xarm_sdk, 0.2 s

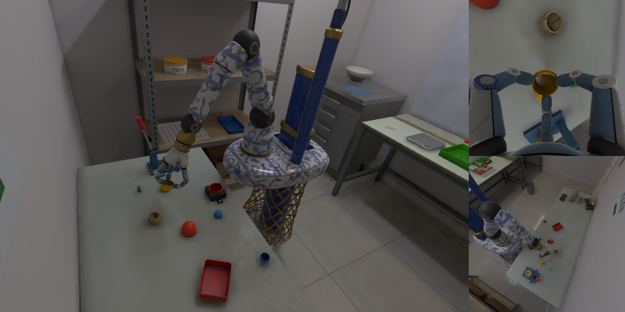R 509 89 873, 39 8 -92, 63 -75 21, 39, tips 0 -31 133, 22 13 132, -22 12 132. Base. Camera 682 832 1527, -43 -71 -56, -88 45 11
arm.set_servo_cartesian([509.1, 89.4, 873.3, 167.3, -20.1, 44.3])
arm.set_gripper_position(230)
arm.move_thumb(0.0, -31.0, 132.9)
arm.move_index(21.8, 12.6, 132.5)
arm.move_middle(-22.3, 12.5, 132.2)
base.move(0.0, 0.0, 0.0)

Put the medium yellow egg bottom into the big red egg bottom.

arm.set_servo_cartesian([502.6, 92.7, 869.0, 167.8, -20.1, 43.8])
arm.set_gripper_position(142)
arm.move_thumb(0.0, -25.0, 130.0)
arm.move_index(15.8, 7.7, 128.5)
arm.move_middle(-16.0, 8.7, 129.1)
base.move(0.2, 0.1, 0.0)
